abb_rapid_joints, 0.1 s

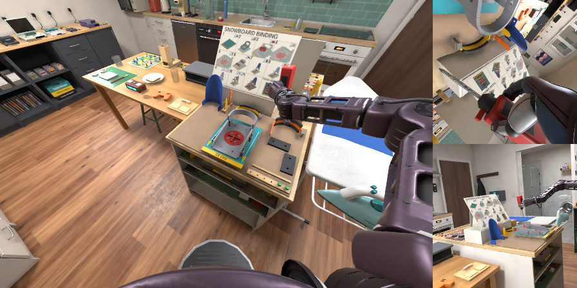R joints 102 45 -122 89 1 -46 20, 698 -282 251, 72 -69 -12, 67 72 -15, 36, tips 12 13 104, 20 62 105, 5 62 106, -8 36 47, -18 35 43. Torso joints 718. Base. Head 0 50. Camera 129 -3 574, 64 0 -77, 0 -100 0
MoveAbsJ [101.6,44.8,-122.1,89.1,1.2,-46.3,19.7], vmax, fine, tool0;
g_MoveTo 36.3;
Set_thumb [11.5,13.1,104.5];
Set_index [19.9,61.9,105.1];
Set_middle [5.1,62.1,105.6];
Set_ring [-8.3,36.1,46.8];
Set_little [-18.3,34.9,42.7];
Set_torso [717.6];
Set_base [0.0,0.0,0.0];
Set_head [0.3,50.3];

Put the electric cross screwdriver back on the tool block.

MoveAbsJ [101.8,44.8,-122.1,89.7,1.4,-46.8,19.5], vmax, fine, tool0;
g_MoveTo 21.0;
Set_thumb [14.5,41.1,97.5];
Set_index [18.1,48.1,101.8];
Set_middle [4.6,47.2,100.6];
Set_ring [-8.3,36.2,46.6];
Set_little [-18.0,35.0,42.7];
Set_base [35.6,-38.7,0.2];
